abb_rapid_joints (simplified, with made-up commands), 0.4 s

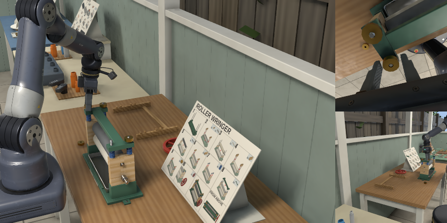R joints -43 28 91 8 67 -131, 337 295 231, -16 2 -99, -17 -99 0, 39. Torso joints 532. Base. Camera 14 -1270 898, 35 84 -41, 92 -39 -1
MoveAbsJ [-42.8,28.1,91.1,7.7,66.6,-130.9], v10, fine, tool0;
g_MoveTo 38.9;
Set_torso [532.0];
Set_base [0.0,0.0,0.0];

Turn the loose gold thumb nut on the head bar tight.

MoveAbsJ [-46.9,24.9,94.7,0.0,60.4,-123.4], v80, fine, tool0;
Set_base [0.0,-0.1,0.0];
